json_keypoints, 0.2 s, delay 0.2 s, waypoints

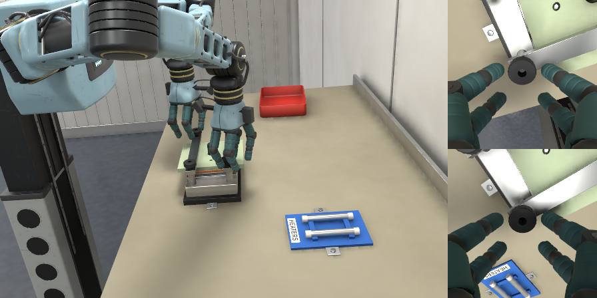R 410 -138 100, 0 0 -100, 50 87 0, 38, tips 18 -27 131, 19 27 131, -19 26 131, -19 -26 131. L 292 53 99, 0 0 -100, -36 -93 0, 37, tips 18 27 131, 19 -26 131, -19 -26 131, -19 26 131. Base. Camera 459 -1001 530, -7 90 -42, 99 4 -9
{"right": {"points": [410.2, -138.2, 220.3, 395.7, -163.0, 100.3, 424.5, -112.8, 100.4], "thumb": [18.3, -26.9, 130.9], "index": [18.6, 27.2, 131.4], "middle": [-18.6, 26.1, 131.1], "ring": [-18.6, -26.2, 131.2]}, "left": {"points": [291.6, 52.3, 218.8, 281.2, 26.3, 98.7, 301.9, 79.4, 98.9], "thumb": [18.4, 26.8, 131.0], "index": [18.6, -26.4, 130.7], "middle": [-18.6, -26.3, 131.2], "ring": [-18.6, 26.2, 131.0]}, "base": [0.0, 0.0, 0.000]}

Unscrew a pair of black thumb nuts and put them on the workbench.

{"right": {"points": [391.6, -147.9, 220.1, 363.2, -144.9, 100.1, 420.6, -150.4, 100.2], "thumb": [18.3, -26.7, 130.8], "index": [18.6, 27.1, 131.3], "middle": [-18.6, 25.6, 130.6], "ring": [-18.6, -26.3, 130.5]}, "left": {"points": [307.8, 64.4, 218.9, 279.2, 62.8, 98.9, 336.9, 66.6, 99.0], "thumb": [18.4, 27.2, 131.5], "index": [18.6, -27.6, 130.3], "middle": [-18.6, -26.6, 131.3], "ring": [-18.6, 26.0, 131.1]}, "base": [0.2, 0.5, 0.000]}
